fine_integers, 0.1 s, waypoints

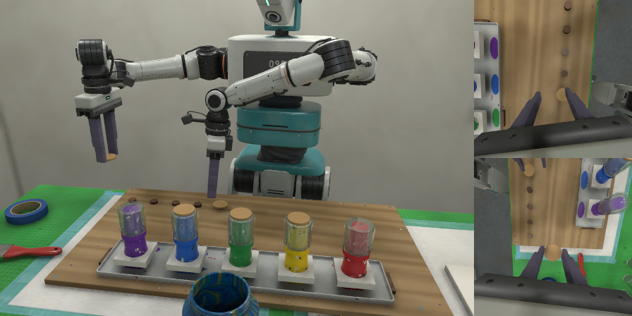R 450 -400 218, 0 0 -100, 100 0 0, 45. L 343 -147 97, 4 -10 -99, -96 -29 -1, 62. Base. Camera 1232 147 562, -90 -22 -37, -24 97 0
44959,-39976,21791,-22144,-22235,6,4464,34279,-14715,9680,24757,-18435,1388,6249,0,0,0

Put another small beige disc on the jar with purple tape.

45023,-40044,21773,-22232,-22194,-13,4079,30802,-13349,6511,24940,-19033,58,6249,-11,2,-1
